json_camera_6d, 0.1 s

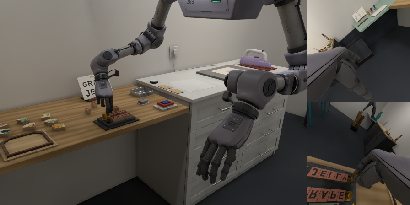R -211 35 1225, -1 94 35, 33 34 -88, 6, tips 15 34 124, 21 54 125, 5 57 125, -12 42 56, -28 39 51. L 164 158 666, -1 94 35, 79 -20 58, 96, tips 15 12 123, 26 -105 124, 5 -106 125, -16 -106 122, -40 -102 103. Base. Camera 544, 1 -94 -35
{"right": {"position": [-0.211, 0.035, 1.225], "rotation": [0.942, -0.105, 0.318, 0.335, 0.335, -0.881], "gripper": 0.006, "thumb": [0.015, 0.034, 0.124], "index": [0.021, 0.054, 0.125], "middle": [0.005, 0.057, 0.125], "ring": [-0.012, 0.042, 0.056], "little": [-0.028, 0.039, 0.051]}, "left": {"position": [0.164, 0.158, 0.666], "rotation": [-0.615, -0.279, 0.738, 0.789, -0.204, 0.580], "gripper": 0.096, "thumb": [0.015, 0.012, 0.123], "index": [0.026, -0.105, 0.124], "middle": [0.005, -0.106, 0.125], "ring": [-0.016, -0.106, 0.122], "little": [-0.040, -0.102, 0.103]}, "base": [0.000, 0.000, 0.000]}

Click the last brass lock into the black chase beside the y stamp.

{"right": {"position": [-0.211, 0.036, 1.225], "rotation": [0.943, -0.107, 0.316, 0.334, 0.332, -0.882], "gripper": 0.000, "thumb": [0.017, 0.058, 0.115], "index": [0.020, 0.041, 0.120], "middle": [0.005, 0.045, 0.120], "ring": [-0.012, 0.043, 0.056], "little": [-0.027, 0.040, 0.051]}, "left": {"position": [0.164, 0.158, 0.666], "rotation": [-0.615, -0.280, 0.737, 0.789, -0.204, 0.580], "gripper": 0.096, "thumb": [0.015, 0.012, 0.123], "index": [0.026, -0.105, 0.124], "middle": [0.005, -0.106, 0.125], "ring": [-0.016, -0.106, 0.122], "little": [-0.040, -0.102, 0.103]}, "base": [0.000, 0.000, 0.000]}
